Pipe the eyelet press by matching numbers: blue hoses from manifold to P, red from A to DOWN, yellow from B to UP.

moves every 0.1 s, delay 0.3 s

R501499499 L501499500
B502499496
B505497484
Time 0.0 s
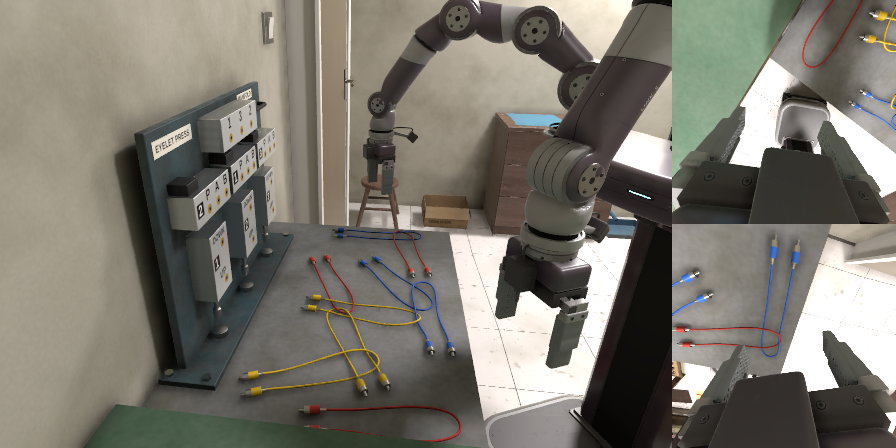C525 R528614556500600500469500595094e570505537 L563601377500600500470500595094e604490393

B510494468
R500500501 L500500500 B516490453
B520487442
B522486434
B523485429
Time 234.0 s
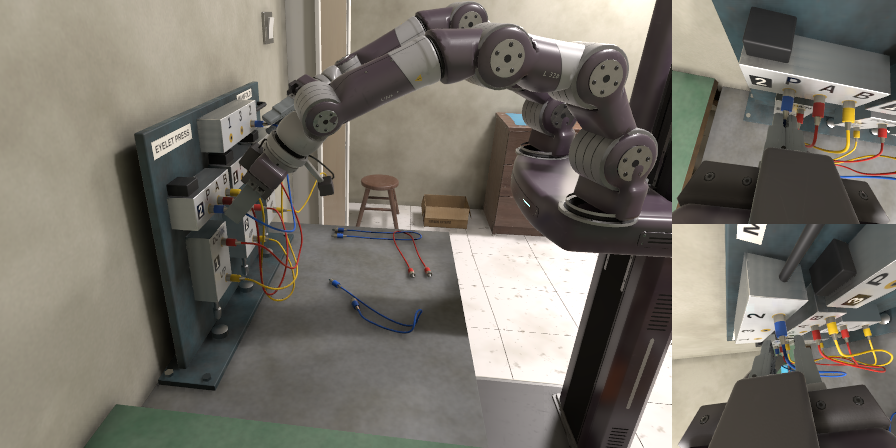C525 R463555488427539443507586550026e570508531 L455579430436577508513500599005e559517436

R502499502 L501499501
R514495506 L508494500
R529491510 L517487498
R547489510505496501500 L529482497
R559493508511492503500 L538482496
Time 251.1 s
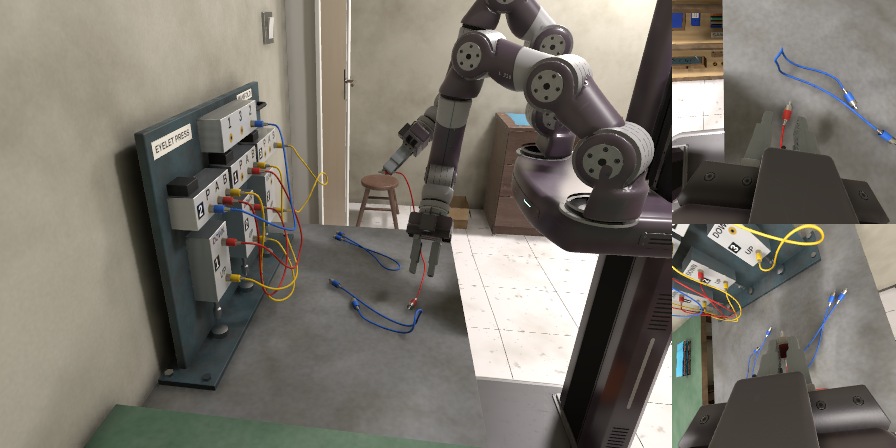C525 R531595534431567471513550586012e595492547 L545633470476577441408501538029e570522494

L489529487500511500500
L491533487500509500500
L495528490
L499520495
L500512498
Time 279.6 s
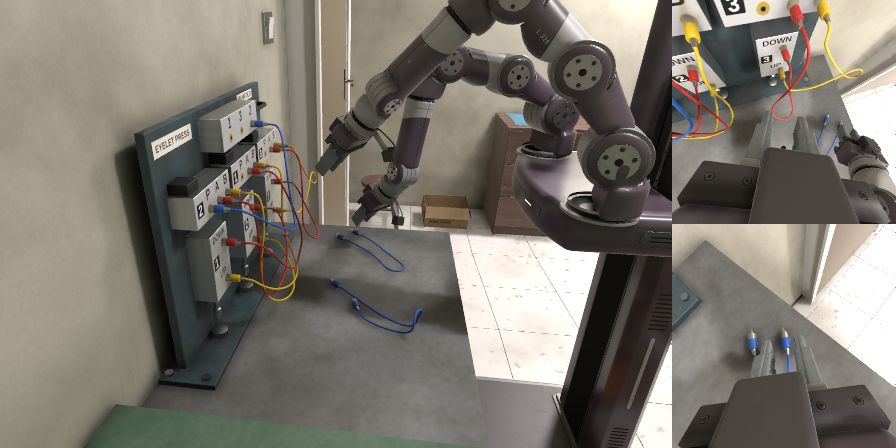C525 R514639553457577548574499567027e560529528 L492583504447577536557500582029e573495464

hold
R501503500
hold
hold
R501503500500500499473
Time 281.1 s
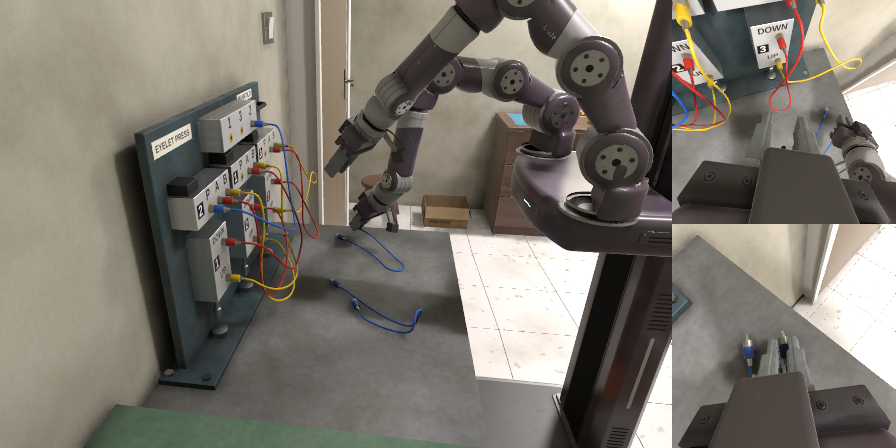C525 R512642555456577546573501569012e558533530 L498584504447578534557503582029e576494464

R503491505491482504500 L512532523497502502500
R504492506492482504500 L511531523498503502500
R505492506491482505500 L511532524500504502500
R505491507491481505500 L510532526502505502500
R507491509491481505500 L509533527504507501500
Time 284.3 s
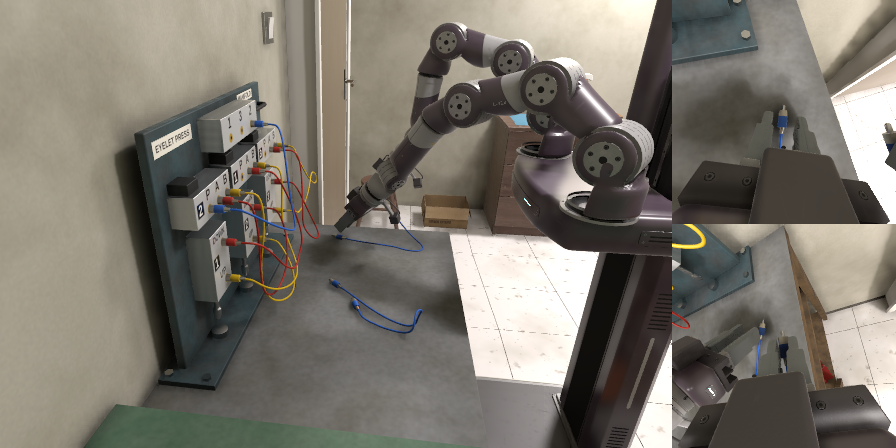C525 R517628567433572483513534593012e573519569 L502639547446577534553501585029e569545494

L500508499
L500504499
hold
hold
hold
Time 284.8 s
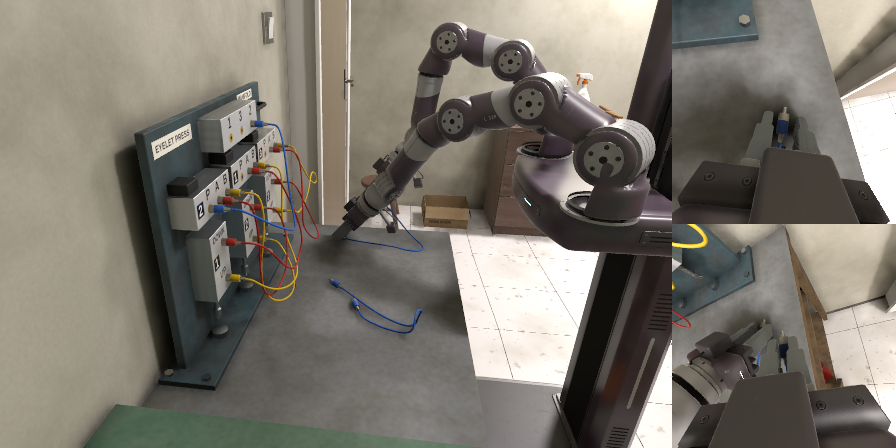C525 R518627567433572483513534593012e573519569 L500648549444577531548500588029e567553498

L500504499500500500472
hold
L500504498
hold
L500496497499499501500
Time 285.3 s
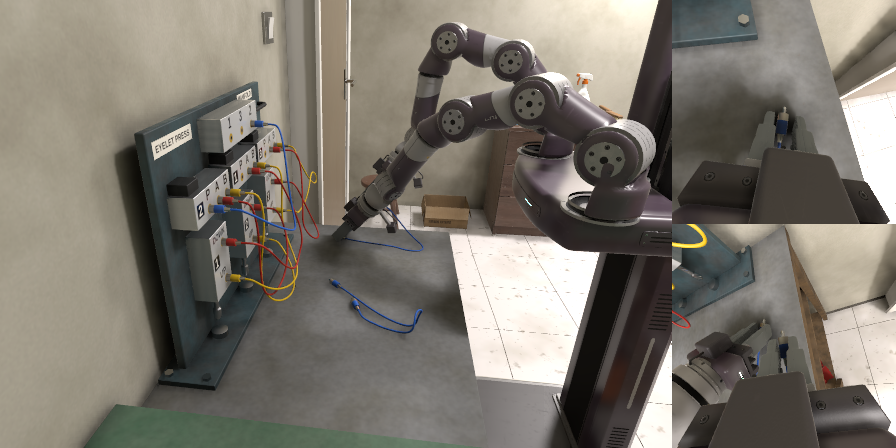C525 R518628567433572483513534593012e573519569 L500648550444577531548500588013e567554497

L501481497
L501475499500499501500
L502484498
hold
R500493497 L504493498501499501500
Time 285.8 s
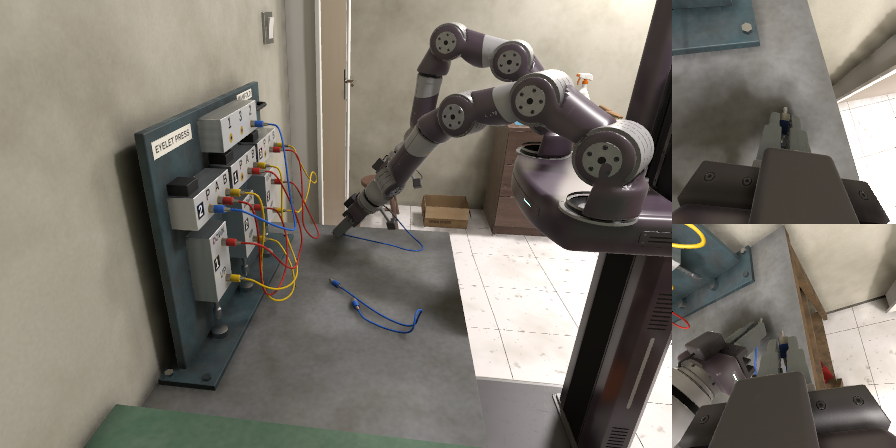C525 R517628567433572483513534593012e573519569 L500643549443576530547501588013e567551497

R498480493502501500500 L513482497502496503500
R497465487505501500500 L519473492504494505500
R495451483507501501500 L519473484505492506500
R493443480507502501500 L512473475507491507500
R491441480508503500500 L504468468509489509500
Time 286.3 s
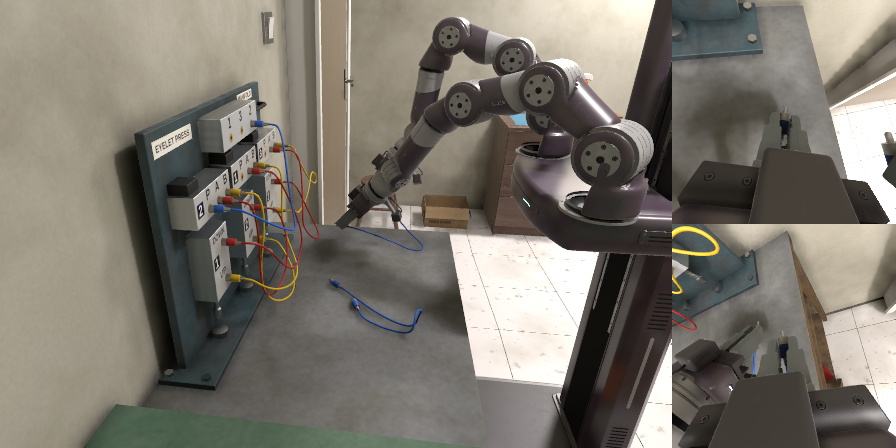C525 R517624566433573484514533593012e574516567 L502638549441575530545500589013e570545496

R491442480508503500500 L497462462511488511500
R492441480507503501500 L493458459514488514500
R493444480505503501500 L491455458518489515500e519490466
R493450481504503501500e517489489 L490452457521491516500e512485469
R493460484503502501500 L488450457523495516500
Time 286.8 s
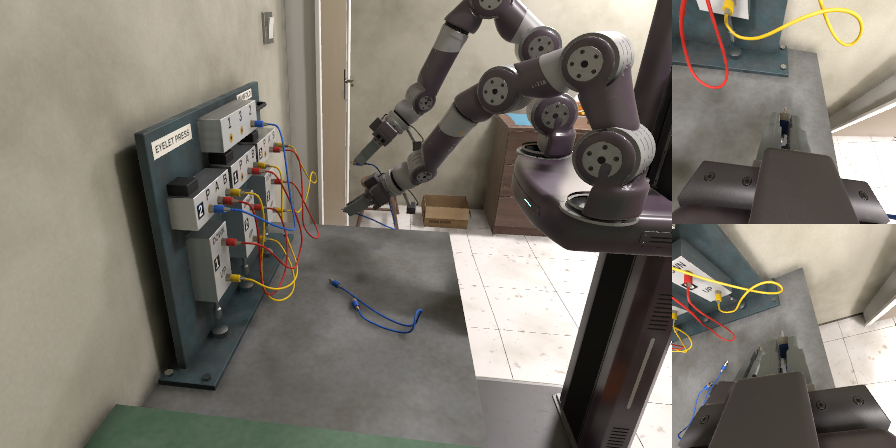C525 R513593555432573498518519597012e588494550 L506620533424558528528490596013e583536484

R495472488 L488450458525499515500e498480473
R496475486501501500500e508501497 L489451458525504512500e491476474
R493463478500502501500e508500497 L490450459525508508500e486474472
R489458466 L490451460523512503500e487474468
R485466455499501501500e504498493 L491452460521514498500e487473466
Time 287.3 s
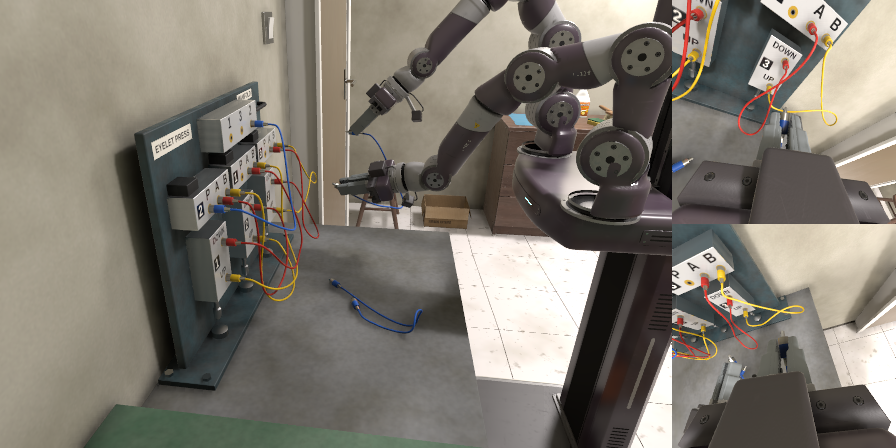C525 R510572548431572504521514597012e602485542 L501597513410526535524462590013e588528468

R483488450496500500500 L490454459517516493500e491472465
R483515450494499500500 L489456460513516488500
R482533453493497500500 L487458460509514484500
R480541457492496500500 L484459459505512480500
R475538466492495500500 L477466465502509478500
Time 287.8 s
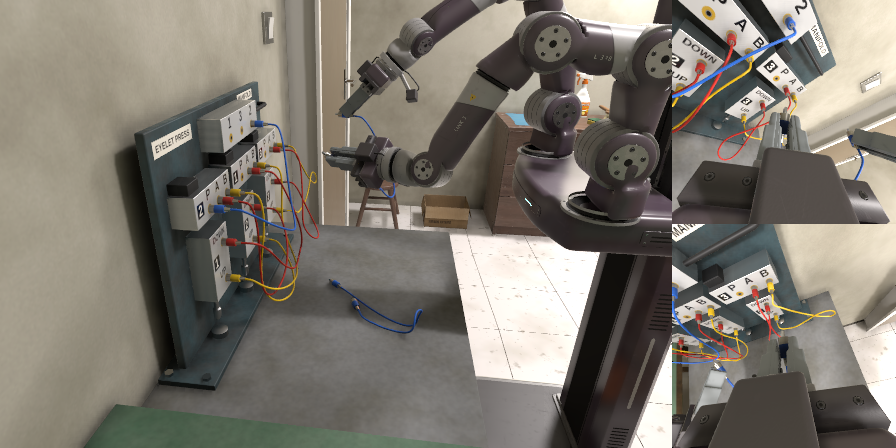C525 R502558526431572504523517596012e605485536 L495570489422507562541430559012e583513451

R467527478493495500500 L465479479500506478500
R459516492494496500500 L455491493499503480500
R451507503494496500500 L451498502498500482500
R451502508495496501500 L456500506498499487500
R461499508 L467499506499499494500
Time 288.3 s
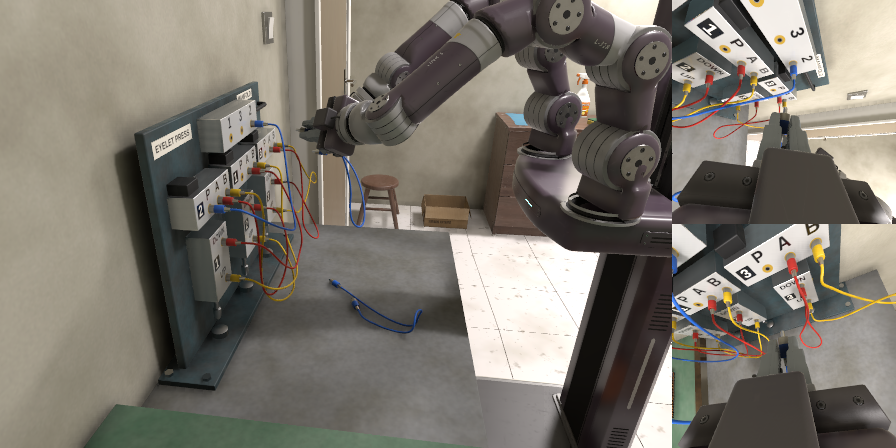C525 R490574508432573492518528594012e586496528 L484554474439526575524415548012e577503439

R475498507 L480497504
R490498504500500501500 L493497502500499501500
hold
hold
L501499501
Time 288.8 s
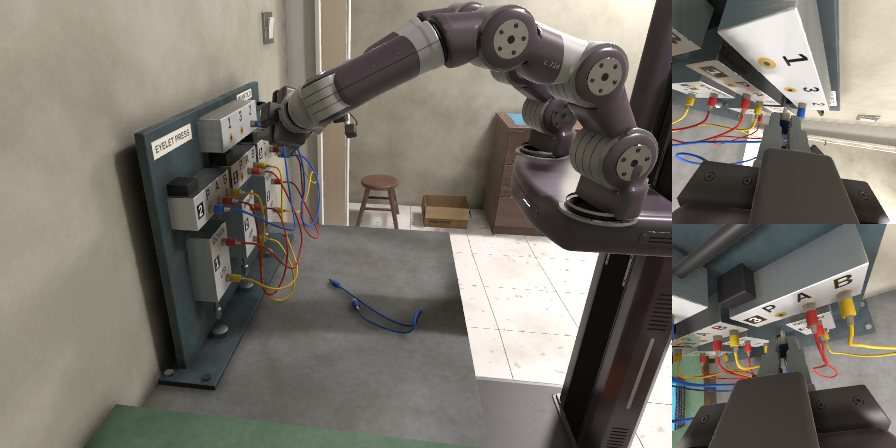C525 R468576510433572483513534593012e571508530 L463554475446539575506414550012e560511439

hold
hold
R501499503 L502498502
L502498502
hold
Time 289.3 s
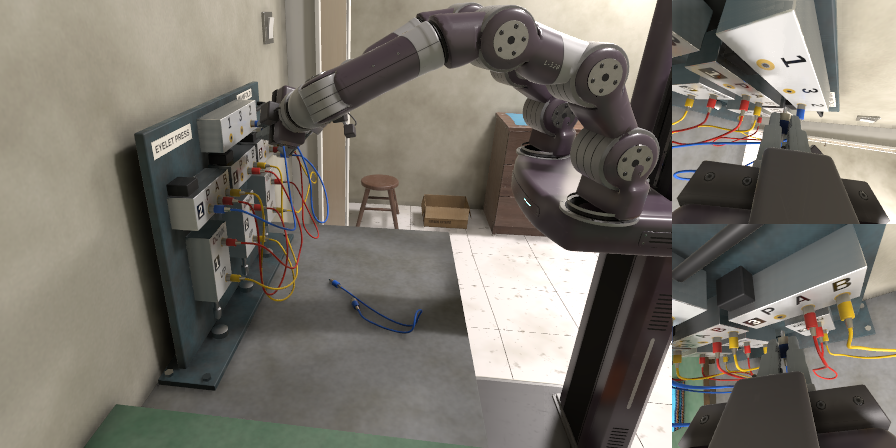C525 R467576510433572483513534593012e570509530 L463554475446539574507414550012e560511439

hold
L501499501
hold
hold
hold
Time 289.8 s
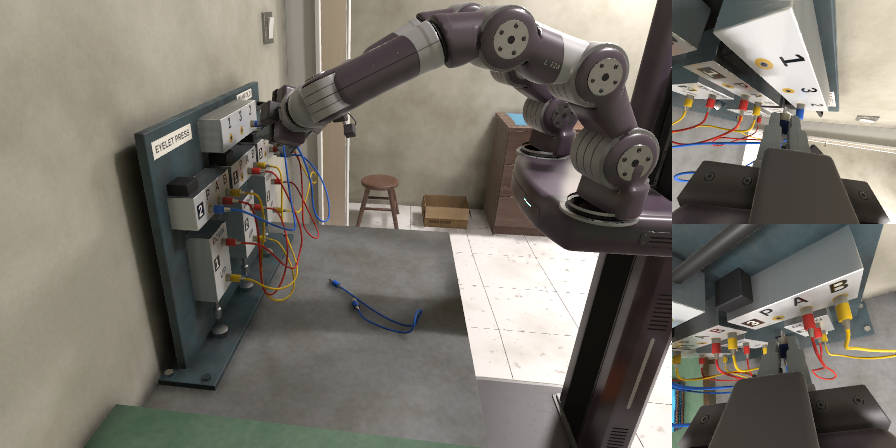C525 R467576511433572483513534593012e570509530 L463554476446539574507414550012e560511439

R496499501 L495499501
R492499501 L488499501
R491500501 L487499501
R492499501 L491499501
R493498501 L494498502
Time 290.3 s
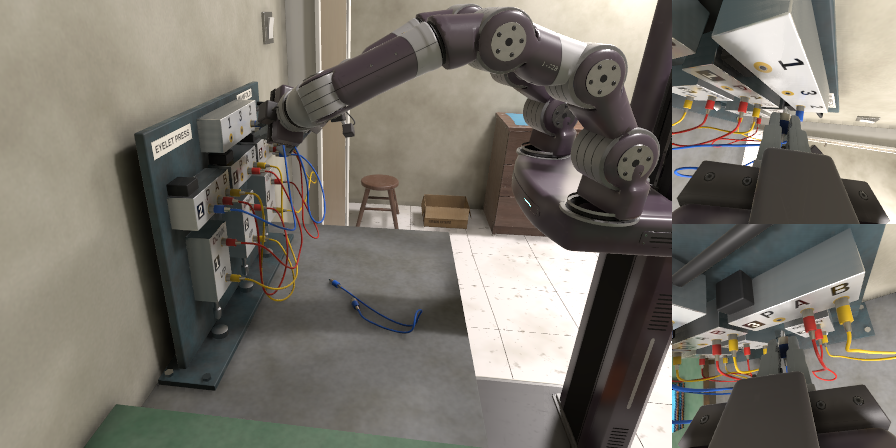C525 R466576511433572483513534593012e570509530 L461554476446539575507414550012e559512439

R494498502 L495498502
R494499503 L493499502
R491499503 L491499502
R489499503 L489499502
R488499503 L487499502
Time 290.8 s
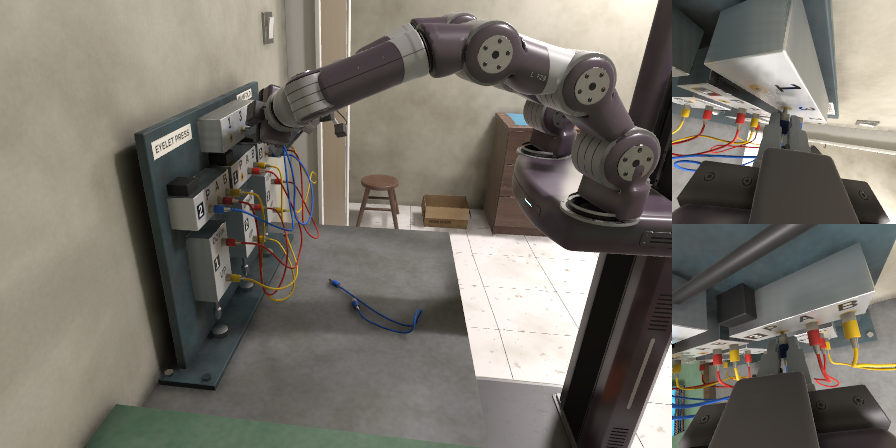C525 R462576511434573483513534593012e566514530 L457554476446539575507414550012e555516439

R488500503
L488500502
R489500503
hold
hold
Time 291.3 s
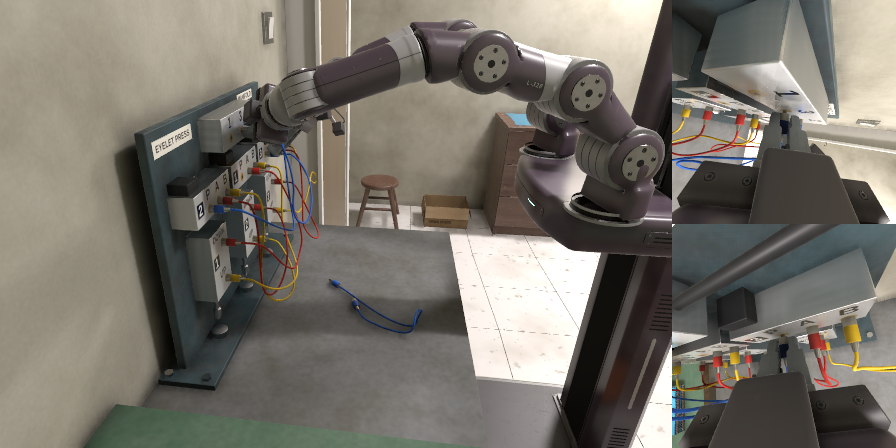C525 R461576511435574483513533593012e564517531 L456554476448540575506414550012e552519439

hold
R494500502 L494500501
R499500501 L499500501
R500500501 L500500501
R500500501500501501510 L499500501500499500510
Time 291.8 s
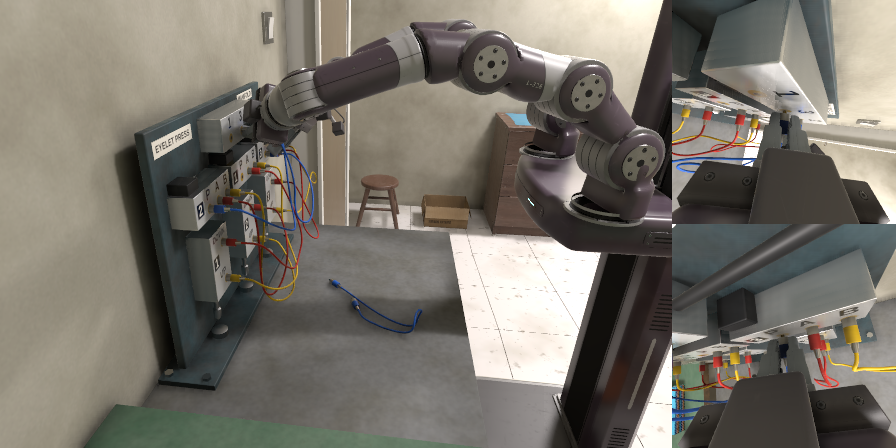C525 R461576511435574483513533593012e564517531 L456554476448540576507414550012e552520439

R499500501500501500506 L499500501500499500507
R502501500500500500500 L503499501
R515503497 L517500503
R526506494 L528502506
R521505495 L522501505
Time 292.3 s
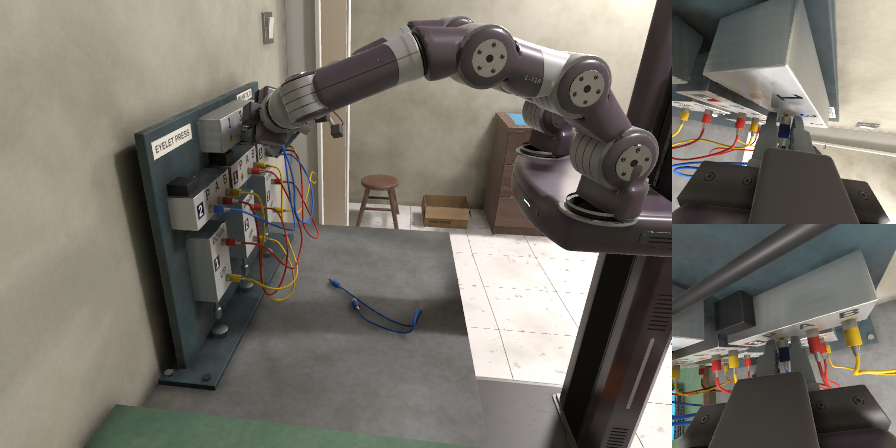C525 R460577511433573483514534593018e565515531 L455554477446539575506413550019e554517439

L509500503
hold
R499501501
hold
L503497500500500500481
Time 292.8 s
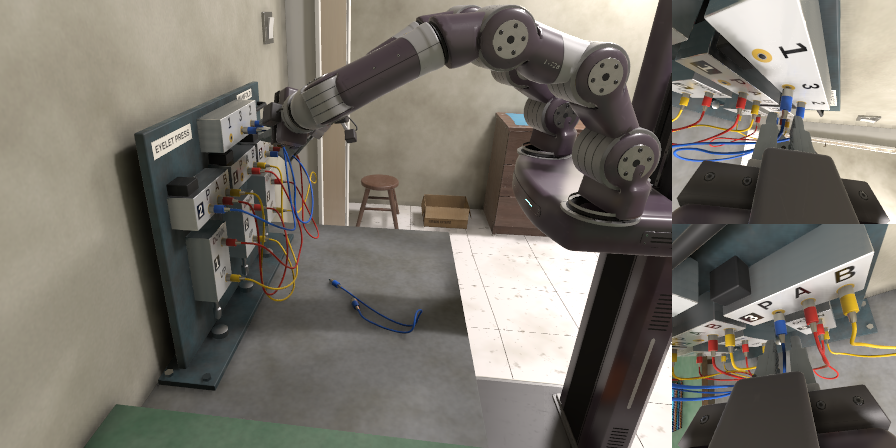C525 R468579509433572483513534593018e569510530 L463555478445538574506413550019e560511440

hold
hold
hold
L500500501
L496500502
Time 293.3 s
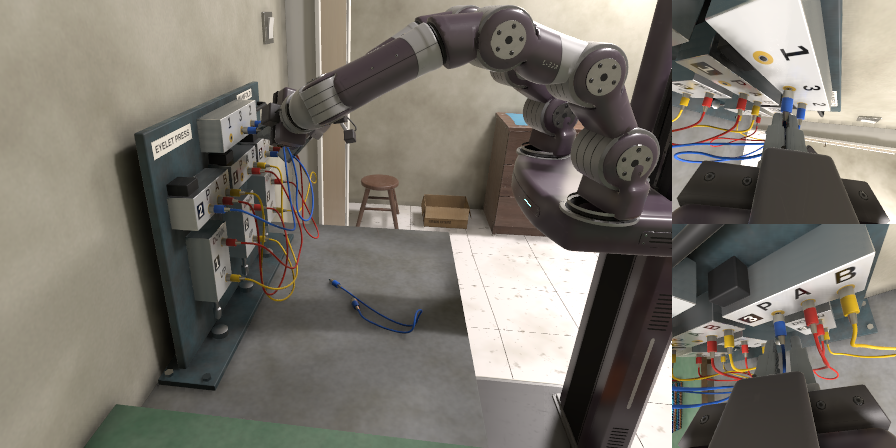C525 R468579509433572483513534593018e569510530 L463555478446539574506413550006e560511440

L491500503
L487499503
L483500503
L483503504
L485504505
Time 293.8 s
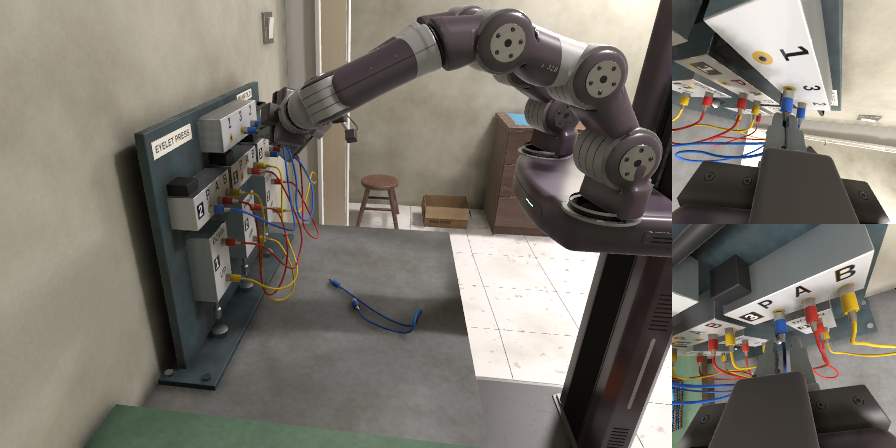C525 R468579509433572483513534593018e569510530 L463555478447539575506413550006e559512440

hold
L489500504
L495500502
L502499500
L503499500
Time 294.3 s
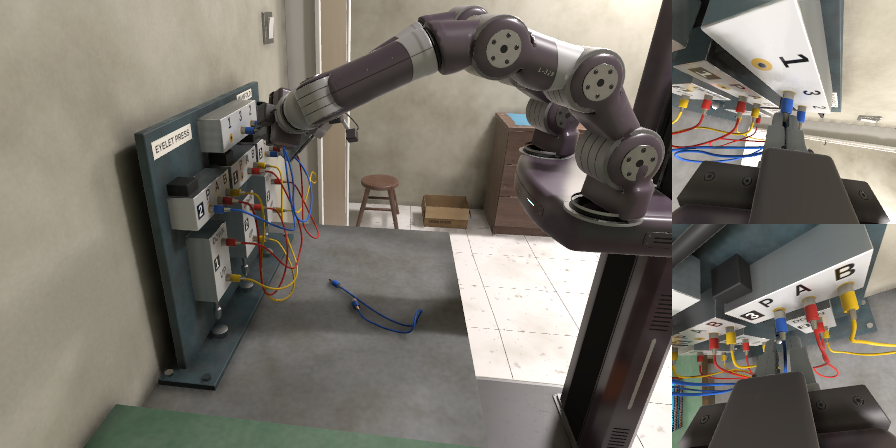C525 R469578509433572483513534593018e569510530 L461555478447539575506413549006e557514440

hold
hold
hold
hold
hold
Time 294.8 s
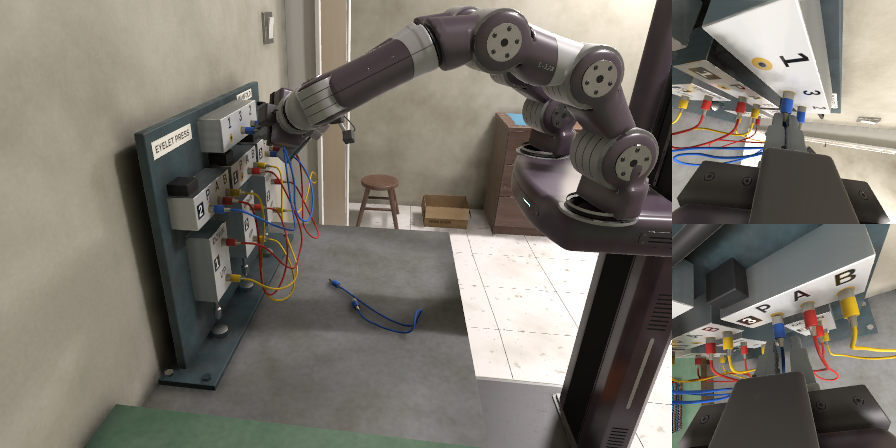C525 R467579509433573483513534593018e569510530 L461555478446539575506413549006e559512440

R503498500
R503498499
hold
R502499500
hold
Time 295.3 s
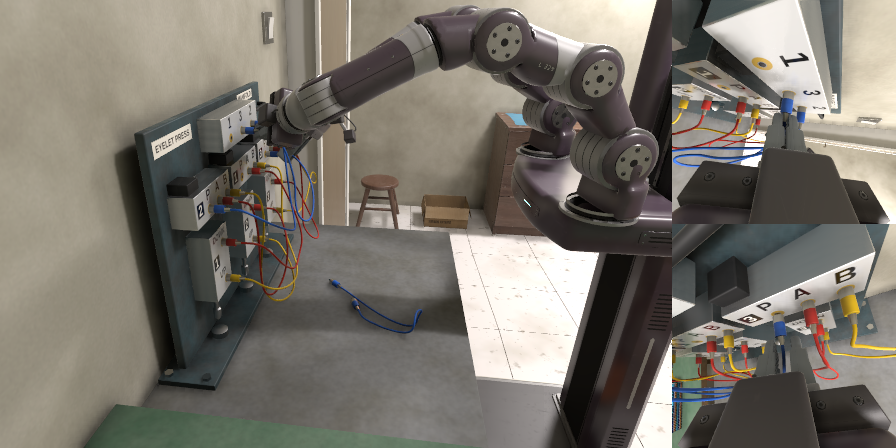C525 R468579509433572483513534593018e569510530 L461555478445539574506413550006e559512440

hold
R502498501500500500482 L503499500499500500520
hold
hold
R501499500
hold
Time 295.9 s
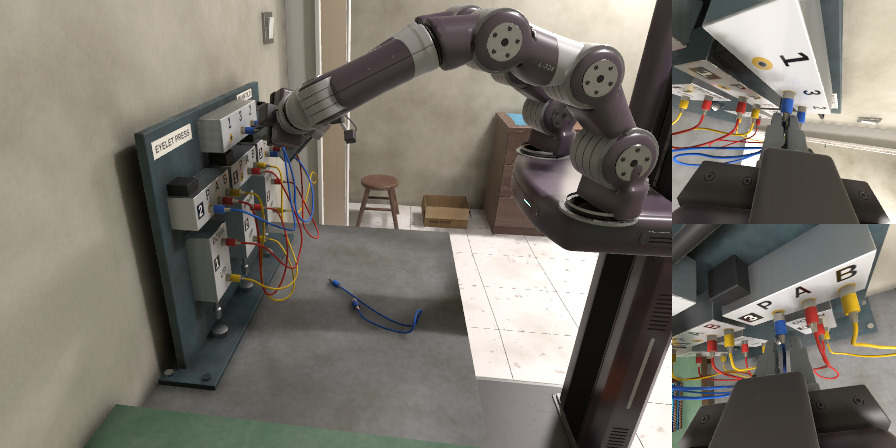C525 R468579509433573483513534593007e570509529 L462556478445539574506414550023e559512440

R497499501
R492499502
R488499503
R484498504
R484501503
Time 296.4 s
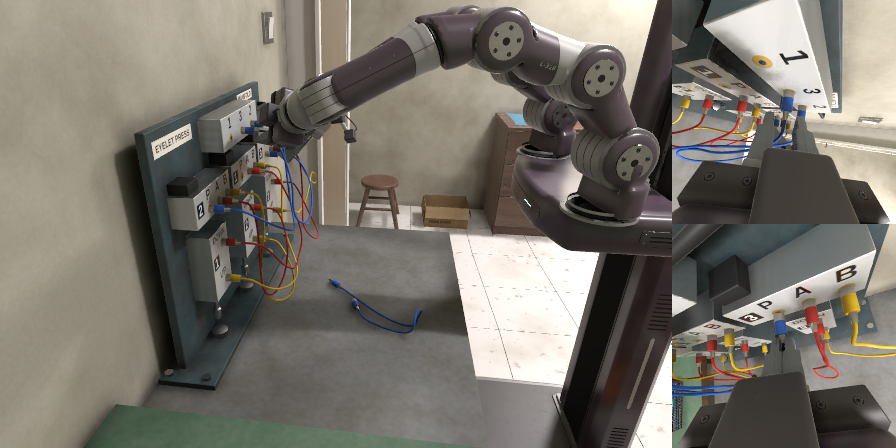C525 R468579509434573483513534593005e569510529 L462555478445539574506414550026e559512441

R486502503
hold
R487499503
R493499502
R501498501
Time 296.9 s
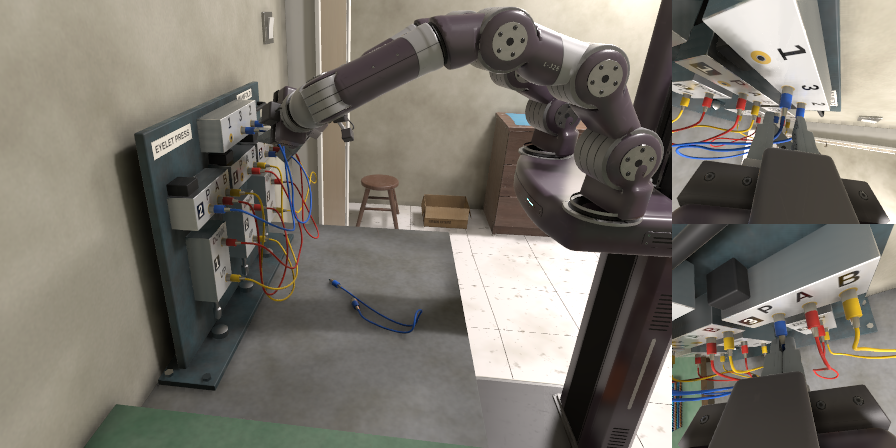C525 R467579509435574483513533593005e567513530 L463555478445539574506414550026e559512441

R503498501
hold
hold
hold
hold
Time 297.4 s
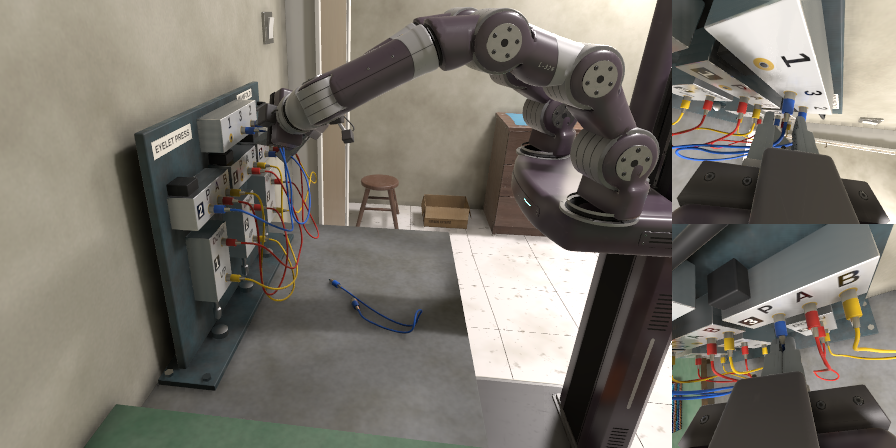C525 R466579509433573483513534593005e569511530 L461556478446539574506414550026e559512441

hold
L503498501
L504498501
hold
hold
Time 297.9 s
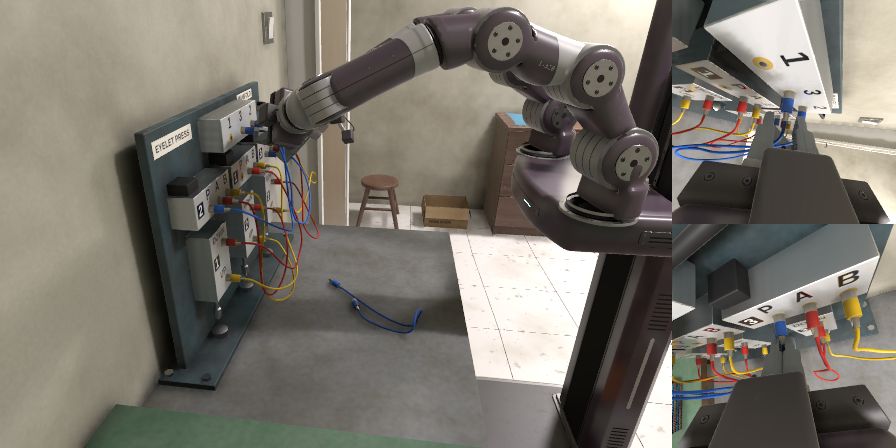C525 R466579509433573483513534593005e569511530 L461555478445539574506414550026e559511441

R498498501
R494498502
R491500502
R489501502
R488500500
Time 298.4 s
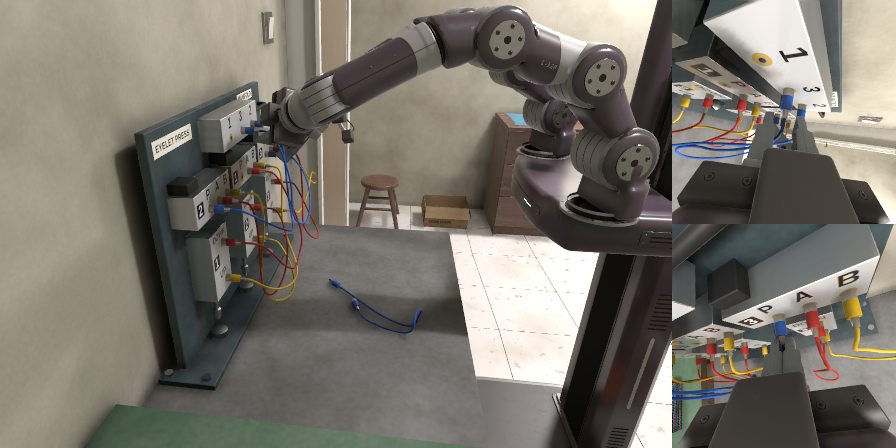C525 R466579509434573483513533593005e568511529 L463555478445539574506414550026e560511441

R488497500
R488496501
R488495503
R488497505
R488498505
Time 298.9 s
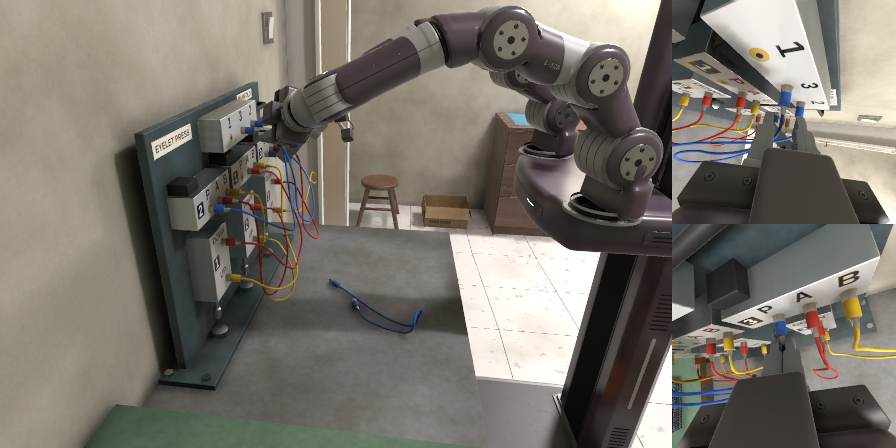C525 R467579509435574483514533593005e567513529 L463555479445539574506414550026e559512441

R488500504
R488500502
hold
R489499502
R496498501
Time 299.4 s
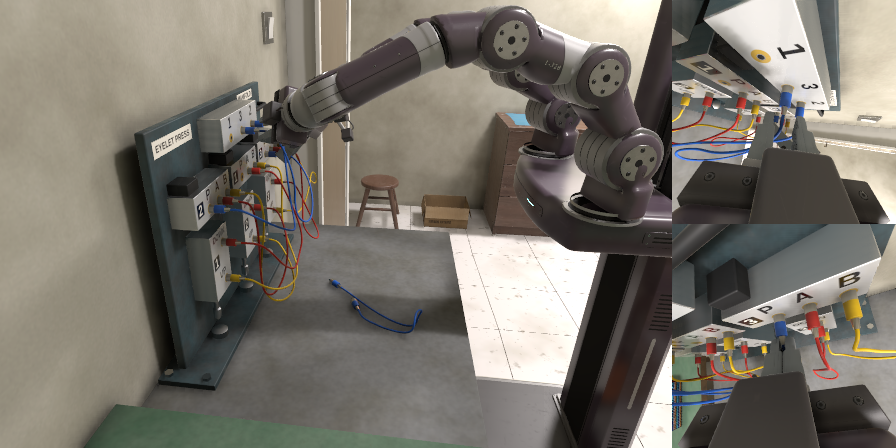C525 R466579509435574483513533593005e567513530 L463555478445539574506414550026e559512441

R503498501
R505498500
hold
hold
hold
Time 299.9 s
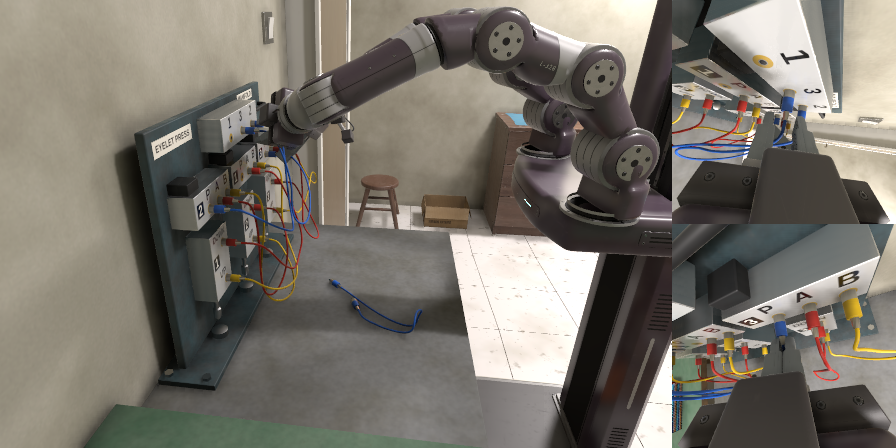C525 R466579509433573483513534593005e568511530 L461556478446539574506414550026e559512441

R505498500500500500521
hold
R503497501
hold
R502499501 L502499500
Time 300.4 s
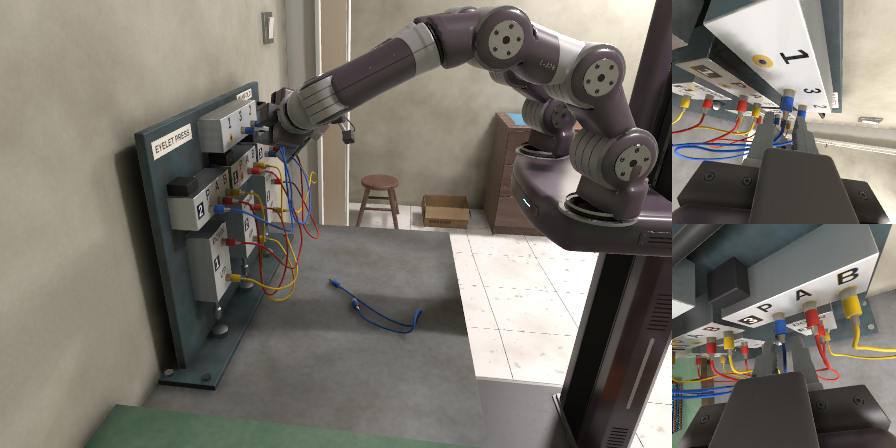C525 R467579509433572483513534593026e569510529 L462555478446539574506414550026e560511441

R512493502 L511495492
R525485502 L524491484
R541480500501501501500 L540489479501501500500
R551482499502502501500 L551491481501502500500
R548491499502502500500 L552506490501503500500
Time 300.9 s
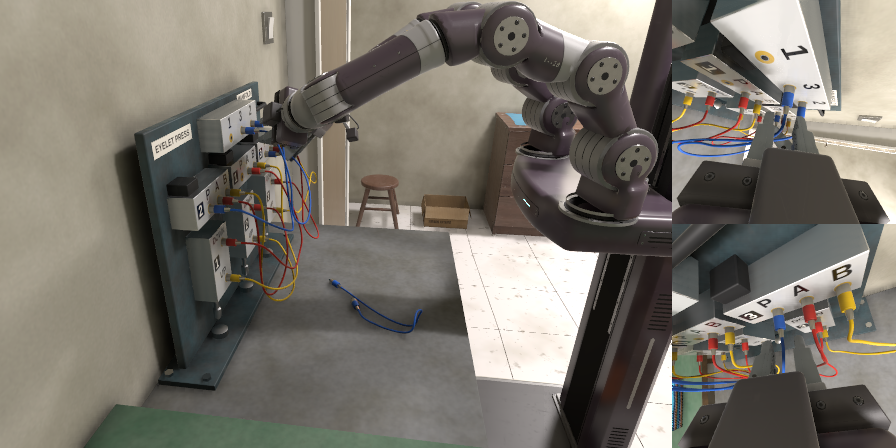C525 R470577509433573483513534593026e571508530 L465554476445539574506414550026e561510440

R537501501502502499500 L546524502502503500500
R525510503502502499500 L535540512
R519516504e507500500 L527549518501501499500e501515505
R517518504 L523552521500500499500
R517520505500499500500 L523552521499499500500
